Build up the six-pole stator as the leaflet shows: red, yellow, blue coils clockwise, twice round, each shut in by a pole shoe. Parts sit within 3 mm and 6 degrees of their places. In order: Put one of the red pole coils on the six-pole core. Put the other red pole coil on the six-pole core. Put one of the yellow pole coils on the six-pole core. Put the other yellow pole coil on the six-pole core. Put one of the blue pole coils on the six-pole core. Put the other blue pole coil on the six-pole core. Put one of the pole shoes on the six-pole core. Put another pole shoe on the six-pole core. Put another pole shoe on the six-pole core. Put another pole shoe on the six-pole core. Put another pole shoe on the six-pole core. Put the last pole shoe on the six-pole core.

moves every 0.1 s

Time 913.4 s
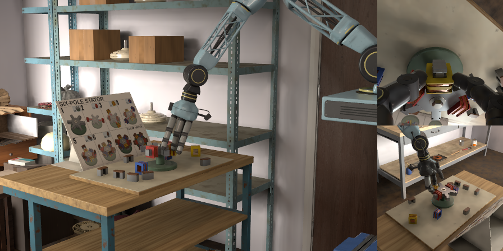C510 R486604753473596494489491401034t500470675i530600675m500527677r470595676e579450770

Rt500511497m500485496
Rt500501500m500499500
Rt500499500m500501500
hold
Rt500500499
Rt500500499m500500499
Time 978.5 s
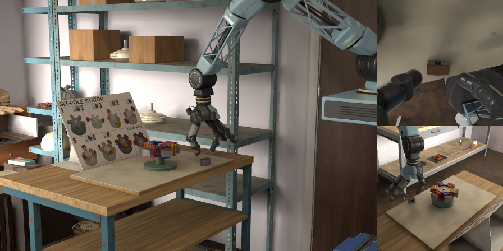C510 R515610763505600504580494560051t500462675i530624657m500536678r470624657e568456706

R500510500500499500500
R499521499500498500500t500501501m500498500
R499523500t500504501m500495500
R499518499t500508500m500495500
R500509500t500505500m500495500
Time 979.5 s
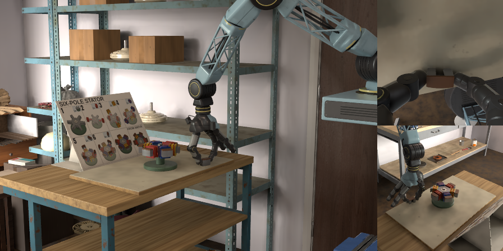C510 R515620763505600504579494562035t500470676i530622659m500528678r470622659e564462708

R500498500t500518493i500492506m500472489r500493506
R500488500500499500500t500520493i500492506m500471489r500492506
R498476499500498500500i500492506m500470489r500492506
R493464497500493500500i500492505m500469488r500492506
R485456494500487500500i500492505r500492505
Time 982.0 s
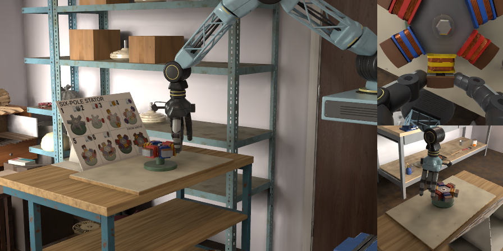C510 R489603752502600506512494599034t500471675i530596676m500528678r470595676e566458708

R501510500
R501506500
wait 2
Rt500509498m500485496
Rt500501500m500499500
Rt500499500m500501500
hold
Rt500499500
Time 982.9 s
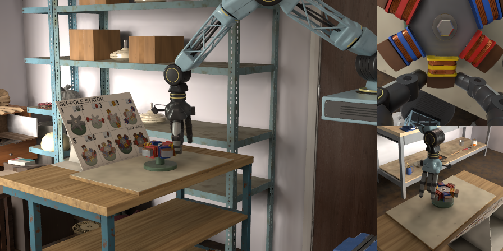C510 R490605752502600506512494599038t500469675i530596676m500530678r470595676e565459708

Rm500499500
R500493500t500497500m500502500
R499482500
R492470501499500500500m500502499
R481463503498500500500i500508496m500501500r500508496
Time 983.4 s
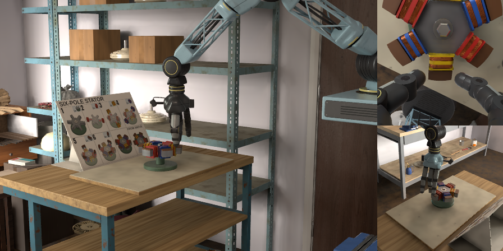C510 R487596752502600505512495599043t500466676i530596676m500532678r470595676e567456709

R470460505497500501500t500497500i500517490m500503500r500517491
R466460505497500501500t500495500i500517490m500504500r500517490e498500510
R470464504497499501500i500516489r500516489e497503509
R477473503497499501500i500513490m500502500r500514490
R485483503i500510492r500510492
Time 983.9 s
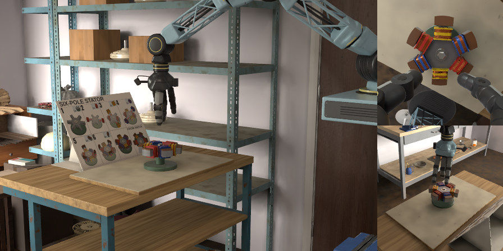C510 R473578753500600501512499599051t500462676i530618662m500536678r470618662e567455714

Rr500506495
R499499500
Ri500501499
hold
hold
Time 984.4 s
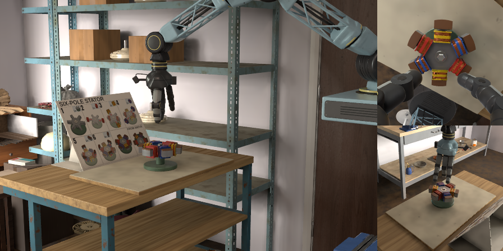C510 R471576754500600500512500599051t500461676i530624657m500536678r470624657e567456715

hold
hold
hold
hold
hold
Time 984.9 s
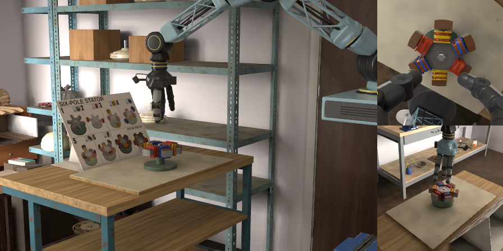C510 R471576754500600500512500599051t500461676i530625657m500536678r470624657e567455715

hold
hold
hold
hold
hold
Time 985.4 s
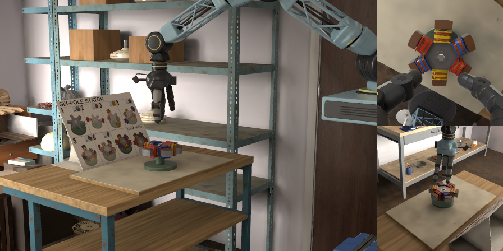C510 R471576754500600500512500599051t500461676i530625657m500536678r470624657e567455715

done
